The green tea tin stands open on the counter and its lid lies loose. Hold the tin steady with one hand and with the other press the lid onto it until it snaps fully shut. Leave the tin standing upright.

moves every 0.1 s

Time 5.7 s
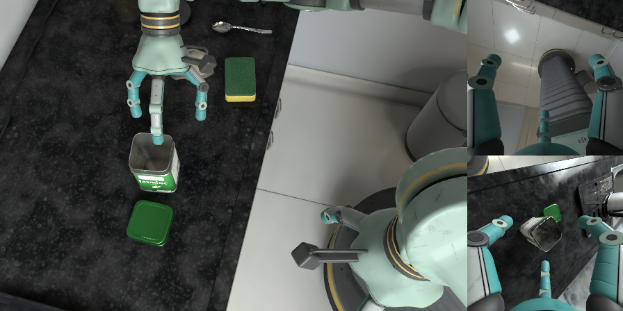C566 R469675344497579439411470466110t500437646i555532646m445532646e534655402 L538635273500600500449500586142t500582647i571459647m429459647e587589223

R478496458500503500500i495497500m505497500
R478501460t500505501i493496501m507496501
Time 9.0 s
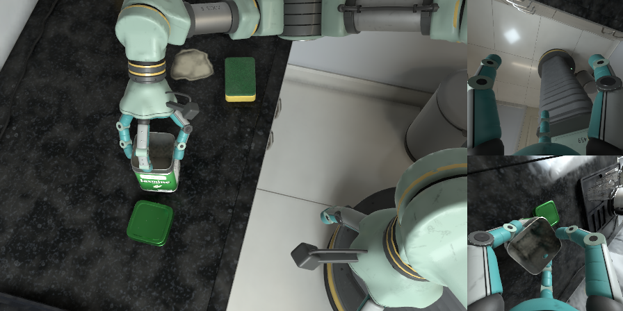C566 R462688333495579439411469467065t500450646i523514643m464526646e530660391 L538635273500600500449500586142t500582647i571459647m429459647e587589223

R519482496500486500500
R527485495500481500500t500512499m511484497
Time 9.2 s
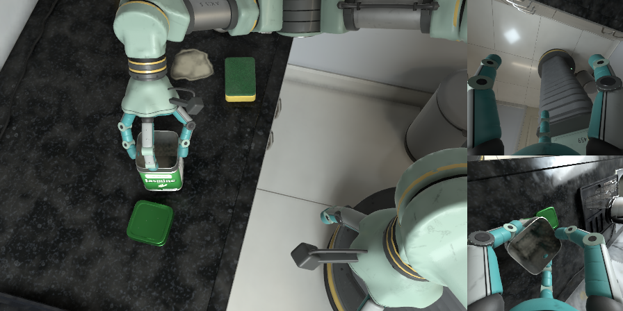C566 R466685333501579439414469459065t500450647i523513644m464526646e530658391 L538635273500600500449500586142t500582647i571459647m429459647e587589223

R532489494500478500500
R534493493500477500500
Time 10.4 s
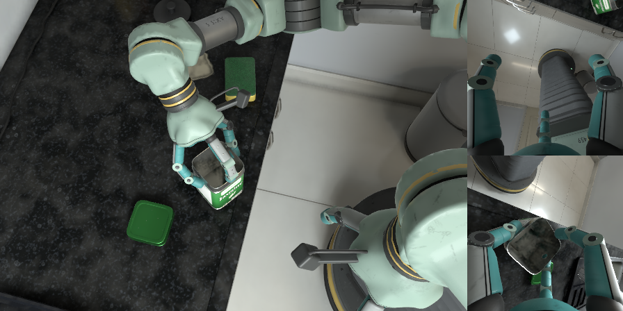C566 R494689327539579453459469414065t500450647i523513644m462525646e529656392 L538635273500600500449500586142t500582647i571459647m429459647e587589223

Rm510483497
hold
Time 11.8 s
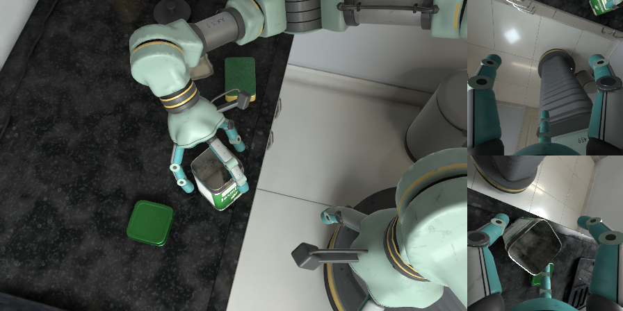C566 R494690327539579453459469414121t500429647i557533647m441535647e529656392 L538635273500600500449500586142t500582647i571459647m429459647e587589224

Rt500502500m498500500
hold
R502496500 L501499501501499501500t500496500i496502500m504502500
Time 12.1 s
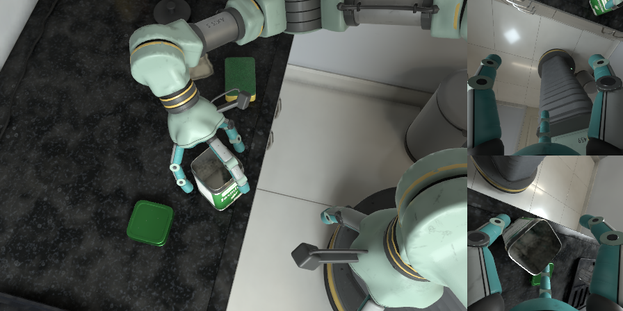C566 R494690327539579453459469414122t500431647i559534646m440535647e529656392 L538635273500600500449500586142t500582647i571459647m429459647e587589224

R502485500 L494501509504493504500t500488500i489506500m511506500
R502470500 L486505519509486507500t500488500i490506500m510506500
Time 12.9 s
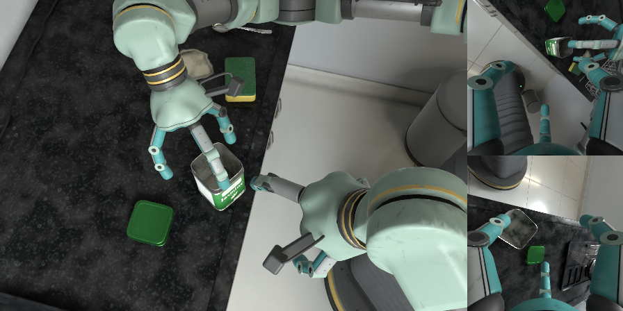C566 R486671322529581449443471423122t500431647i559534646m440535647e525648390 L519645297471589536416458536113t500567647i554469647m446469647e579615226

R452506470502540502500 L466540543537468505500t500488500i486508500m514508500
R451509469500541502500e497522465 L469544541538470503500t500497500i498501500m502501500
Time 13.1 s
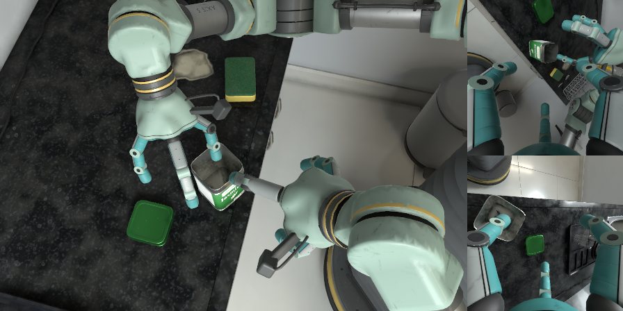C566 R477672317515582445427472438122t500431647i559534646m440535647e524650385 L512652304461579547413451510098t500560647i548473647m452472647e578630228

R452511471498541501500e500525464 L475547534537474501500t500502499i505497499m495497499
R456514472496539501500 L480546529535478500500t500505499
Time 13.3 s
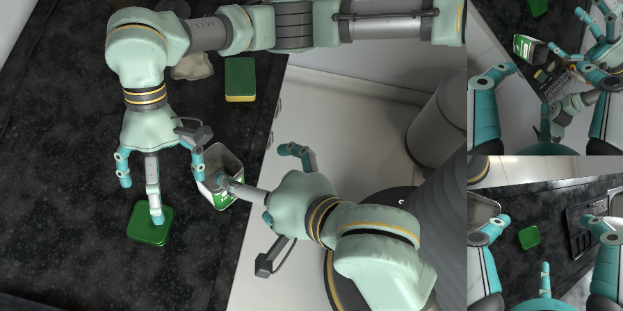C566 R468674312502581442414471457122t500431647i559534646m440535647e524654379 L508660311453567557414452486107t500564647i552470647m448470647e580647232

R463516477496532501500 L486541520527484499500
R473516482496524501500 L491533514519489499500
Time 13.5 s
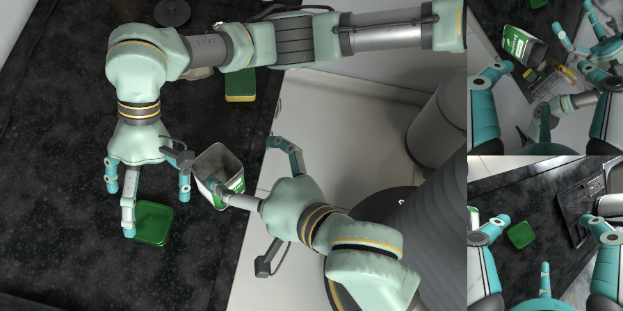C566 R461677308491580440408470475122t500431647i559534646m440535647e524658374 L505667314448558563415456470112t500565647i555468646m445468646e584661237

R484511490498514501500 L496520507
L500509504504498501500
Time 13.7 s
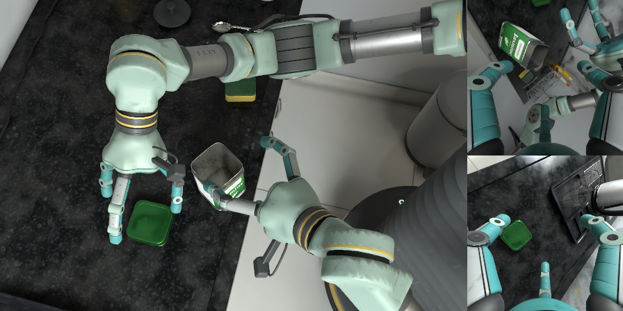C566 R458680306486579440406470482122t500431647i559534646m440535647e525660371 L504670316446555564416458466113t500565647i556468646m444468646e586667239

L501501501
hold
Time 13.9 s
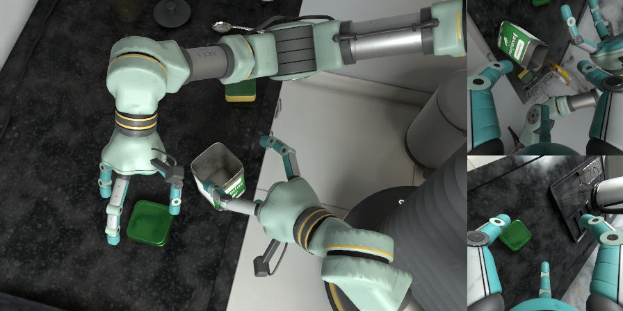C566 R458680306485579440406469483122t500431647i559534646m440535647e525661370 L504670316446554564416458465113t500565647i556468646m444468646e587668240

L502499499500500500500
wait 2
L502498500
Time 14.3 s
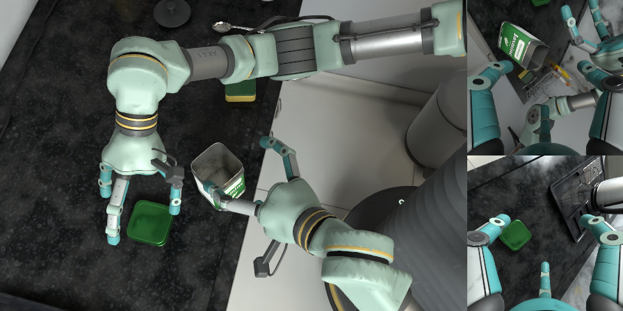C566 R458680306485579441406469483122t500431647i559534646m440535647e525661370 L504671316446555564416458465113t500565647i556468646m444468646e587668240

L503497500
hold
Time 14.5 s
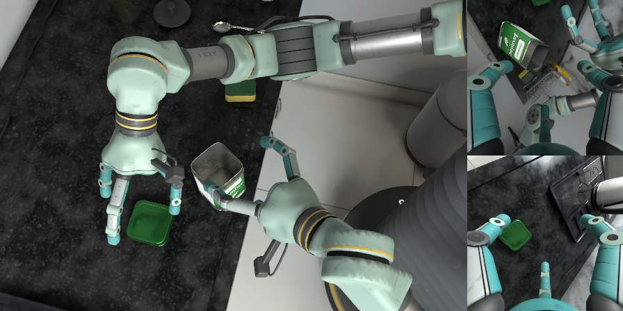C566 R458680306485579440406469483122t500431647i559534646m440535647e525661370 L504670316446555564416458465113t500565647i556468646m444468646e587668240

hold
L502498499
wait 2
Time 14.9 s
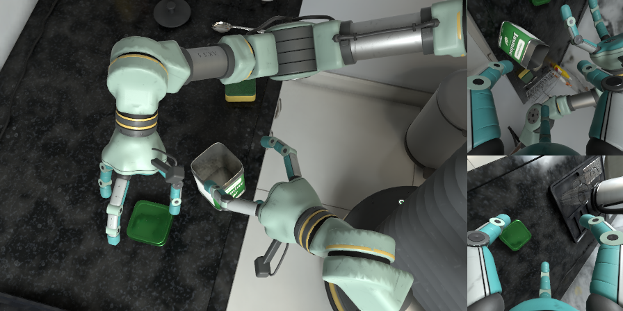C566 R458680306485579440406469483122t500431647i559534646m440535647e525661370 L504670316446555564416458465113t500565647i556468646m444468646e587668239

R501507500t500506500i495497501m503498500 L501507502500499500500t500496500i499501500m501501500e503508507
R501517500i495497501 L500517504500498500500t500491500i493504501m507504501e505513509
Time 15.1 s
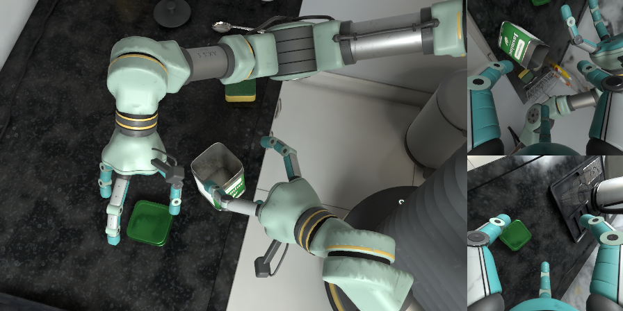C566 R458680306485579441406469483120t500432647i558534647m440534647e525661370 L504670316446555564416458465112t500564647i556468646m444468646e587668240

R502529499i495497500m503498500 L499530507500497500500t500495500i497502500m503502500e507515508
R502536500m503498500 L497537507500496500500t500496501i494503501m506503501e508514507
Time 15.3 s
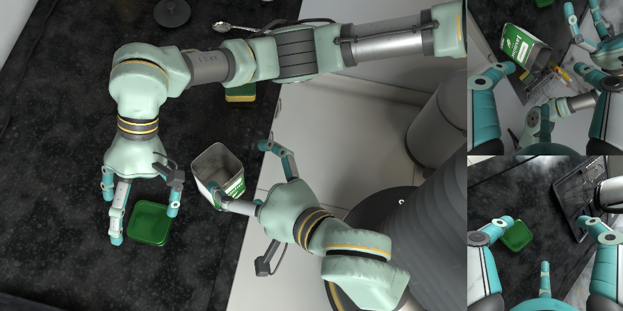C566 R457685306485579441406469483113t500437647i555532647m443533647e526664370 L504675317445555563417458464102t500558647i552470647m448470647e588671241

R502540499m504498500 L495541507500496500500t500490500i486508500m514508500e509516510
R502542500m500501500 L494542508t500503500i498501500m502501500e508517515
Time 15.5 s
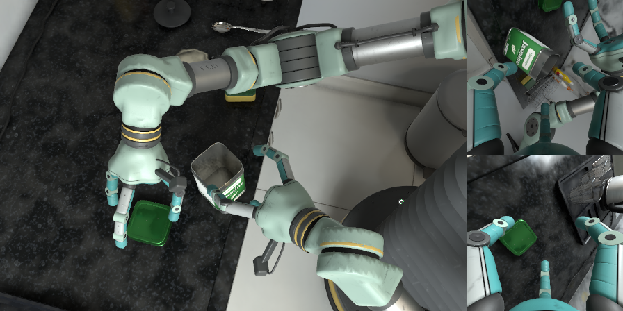C566 R457692306485579440406469483110t500437647i553531647m445532647e528667370 L502682318444555562418458462094t500555647i548472647m452472647e590674242

R502542500t500502500i495497500m505498500 L493541510t500504499i503498499m497498499
R502540500t500501500i501500500m501499500 L492538511
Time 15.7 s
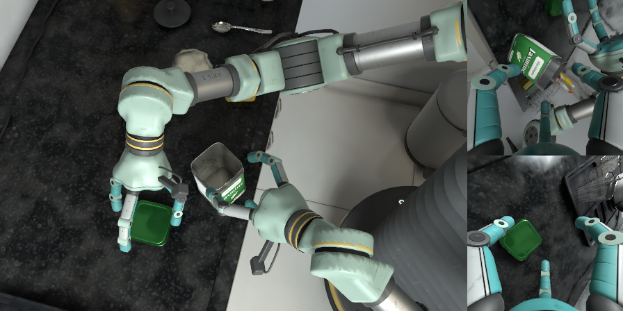C566 R457699306485579440406469483108t500437647i552530647m445532647e529670369 L501690320443555561418458461095t500558647i547473647m453473647e591677245

R502534500t500503500i496498500m505497500 L493531510t500501500e501505516
R502526500t500500499i503502500m499500500 L494524509i502499500m498499500e498499510
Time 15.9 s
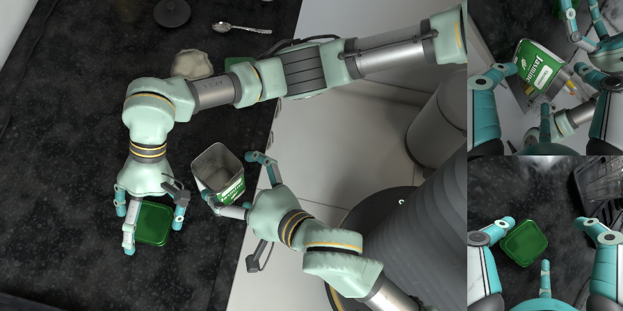C566 R458706306485579440406470483105t500439647i552530647m447531647e531673368 L499696322443555562418458461101t500559646i550471646m450471646e591679248

R502515500t500499500 L496514505e497496504
hold
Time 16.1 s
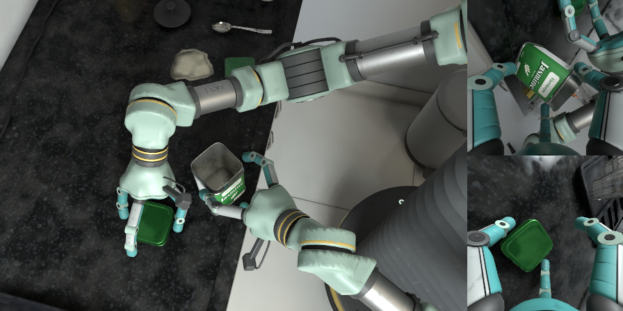C566 R458710306485579440406469483106t500439646i553530647m447531647e532674367 L498700323443555561418458461102t500559647i551471646m449471646e591678249

hold
hold
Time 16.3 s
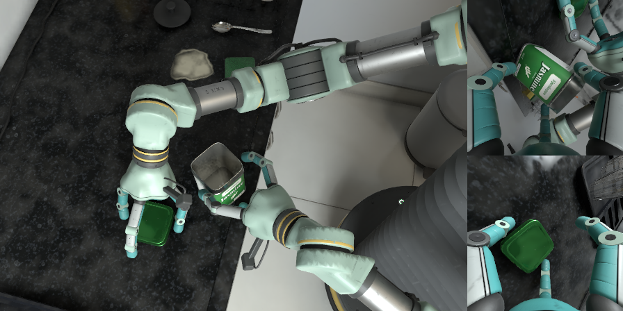C566 R458710306485579440406469483107t500439647i554531647m447531647e532674367 L498700323443555561418458461102t500559647i551471646m449470646e591678249

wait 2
Rm498500499
L501497500
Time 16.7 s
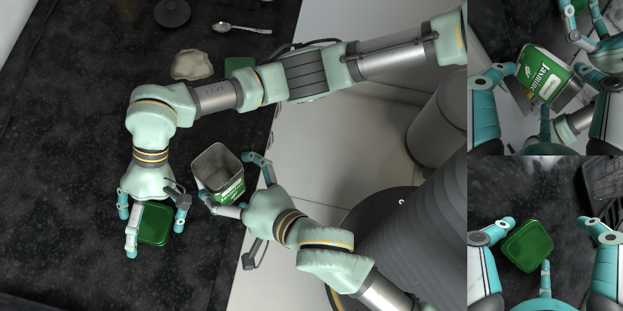C566 R458710306485579440406469483107t500439647i554531647m447531647e532674367 L498700323443555561418458461102t500559647i551470646m449470646e591678249

hold
Rm498500500
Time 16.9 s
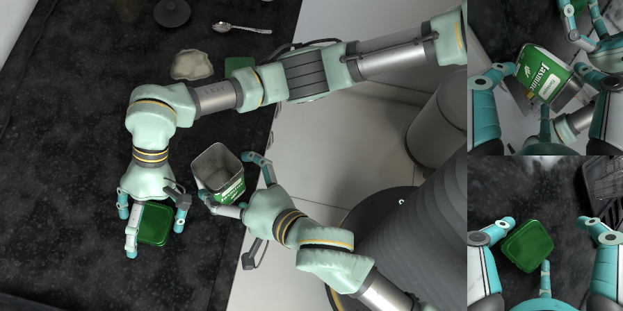C566 R458710306485579440406469483108t500439647i554531647m447531646e532674367 L498700323443555561418458461102t500559647i551470646m449470646e591678249

hold
Rm498500500
Rt500498499
Rt500503500i497498500m503497500 Lt500495500i496502500m504502500
Rt500512500i490494500m511493500 L501499500t500487500i489506500m511506500
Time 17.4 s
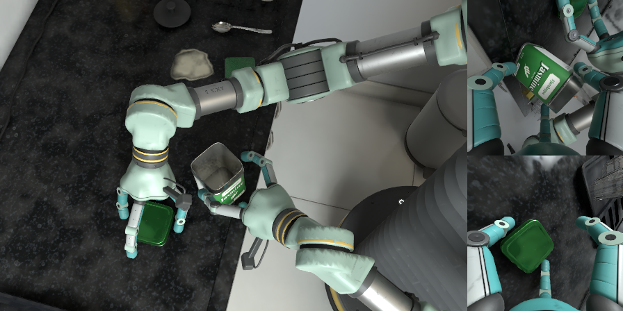C566 R458710306485579440406469483107t500438646i554531647m447531646e532674367 L498700323443555561418458461100t500558647i550471646m450471646e591678249

R502500501i490494500 L501500500
Ri490494500m511494500 L502501500t500497500i490506500m510506500
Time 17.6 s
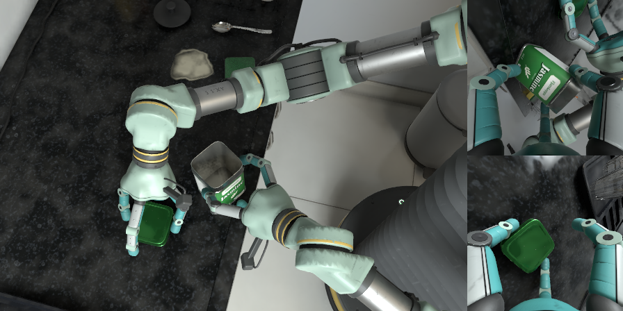C566 R458710306485579441406469483092t500446647i546527647m453528646e532674367 L498700323443555561418458461083t500549647i543475647m457475647e591678249

R502498502t500494500i490494500m499500500 Lt500509500i490506500m500501500
R502498502t500493500i490494500m499499500 Lt500495499i494504499m507505499
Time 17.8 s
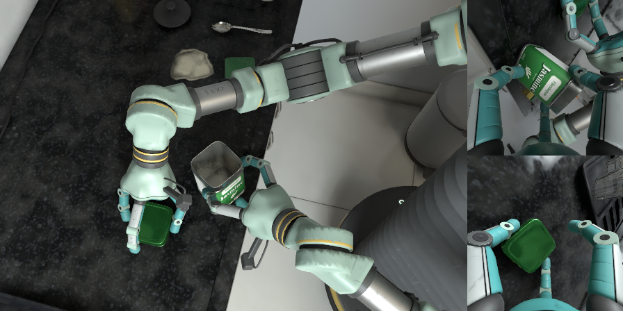C566 R458710307485579440406469483088t500445647i541524647m454528646e532674367 L498700323443555561418458461080t500552647i538478647m459476647e591678249

R503499502t500503500i494497499m508493500 L502500500t500484498i487507497m516510497
Rt500515499i486492496m521487497 Lt500477496i483510494m523513494
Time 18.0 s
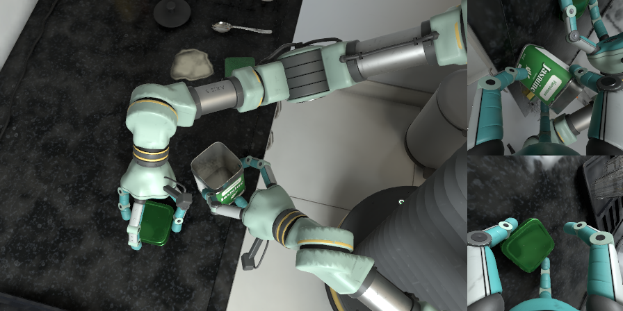C566 R458710307485579440406469483085t500443647i536521647m454527646e532674368 L498700323443555561418458461073t500550647i533481646m461476646e591678249

Rt500522497i480489493m528484494 Lm521514494
Ri484491495m523483495 L502501500t500477496i488507496m524518493
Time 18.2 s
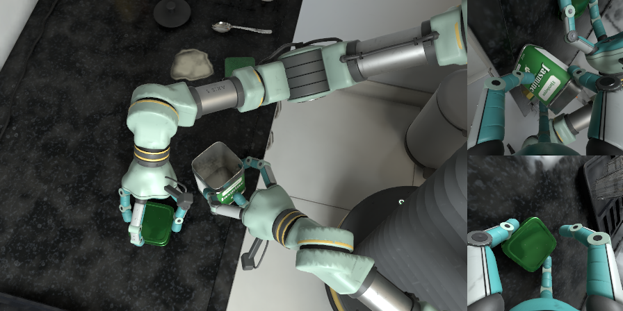C566 R458710307485579441406470483072t500446646i526515643m462529646e532674368 L498700323443554561418458461063t500548646i521487642m463475646e591678249

R501497500t500524497i488493497m520477494 Li494504499
R501490500i495497499m516473494 Li497502500m522520493
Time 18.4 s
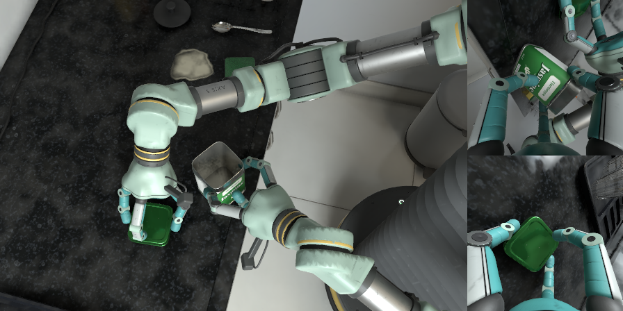C566 R458711307485579441406470483064t500447646i518510641m465531646e532674368 L498700323443554562418458461059t500548646i518490641m464475646e591678250

R501482500500499500500t500522497m515472494
R502472500500497500500
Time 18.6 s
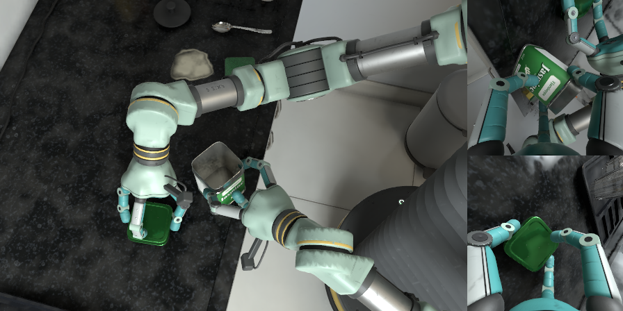C566 R458708307485579441406469483063t500447646i515509640m465531646e532674368 L498700323443554562418458461059t500548646i517490641m464475646e591678249

R503466501500493500500m514471494
R504459502500487500500 Li498500500m521521493
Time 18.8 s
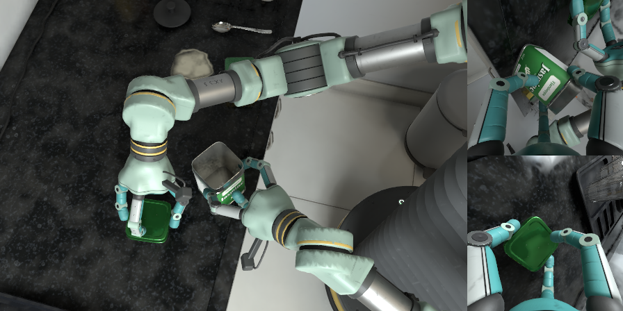C566 R458704307487579440407470480063t500447646i515509640m464530646e530671369 L498700323443554562418458461059t500548646i517490641m464475646e591678249

R506455503499482500500m514470493
R509453505499478500500
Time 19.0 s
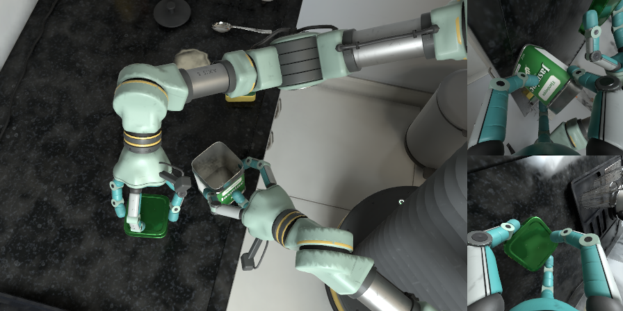C566 R459696308492579439409469472063t500447646i515509640m463530646e527666370 L498700323443554562418458461059t500548646i517490641m464475646e591678249

R513453508500477500500 Lm520522493
R520456511500477500500
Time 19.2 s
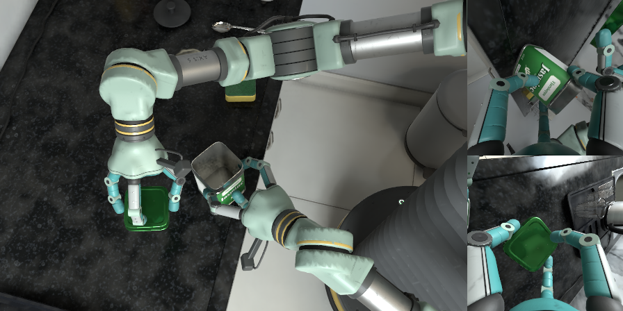C566 R461689309501579438414469460064t500447646i515509640m462529646e524659371 L498700323443554561418458461059t500548646i517490641m463475646e591678249

R526460514500477500500m516470493
R533468517500477500500
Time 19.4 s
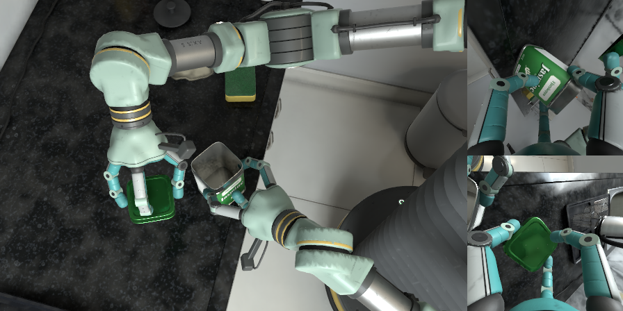C566 R465682311509579439420469449064t500447646i515509640m461529646e523654374 L498700323443554561418458461059t500548646i517490641m463475646e591678249

R537476519500477500500 Li498499500m520522493
R541484521500476500500t501522497m515470493
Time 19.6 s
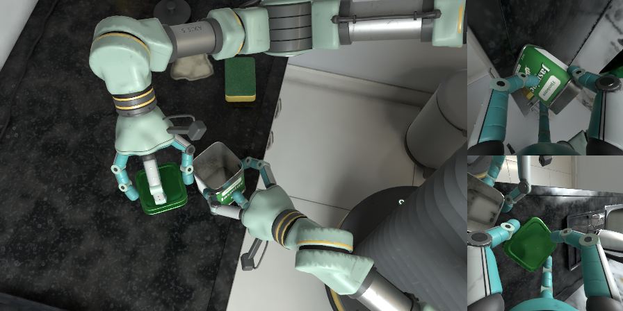C566 R471677314516579441428469438064t500446646i515509640m461528646e522651378 L498700323443554561418458461059t500548646i517490641m463475646e591678249

R542491522500477499500 Lm519523493
R542496521500477499500e506498520
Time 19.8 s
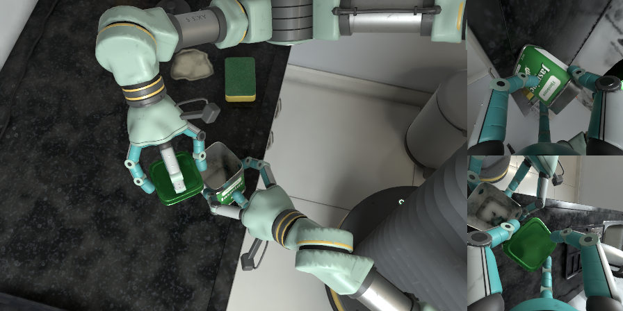C566 R478676318524579444437469429065t500446646i515509640m459528646e523650383 L498700323443554561418458461059t500548646i517490641m463476646e591678249

R539500520500479499500
R535503517500481500500
